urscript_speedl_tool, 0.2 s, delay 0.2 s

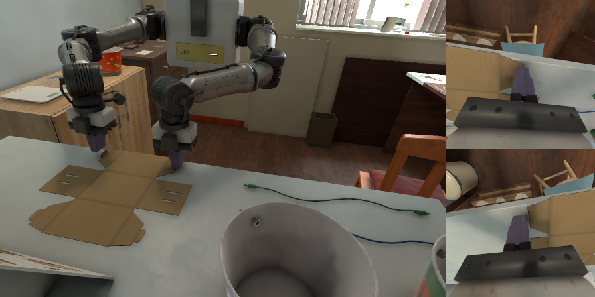R -313 359 581, -3 100 0, 98 3 -19, 0. L -98 372 539, 2 100 -1, 98 -2 -20, 0. Base. Camera 1250, 2 52 85, 100 -5 0

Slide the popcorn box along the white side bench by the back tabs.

speedl(in_tool([0.000, 0.000, 0.000, 0.00, 0.00, 0.00]), a=5) # right
rq_move(253) # right
speedl(in_tool([-0.001, 0.057, -0.013, 0.00, 0.00, 0.00]), a=5) # left
rq_move(255) # left
set_base([0.000, 0.000, 0.00])
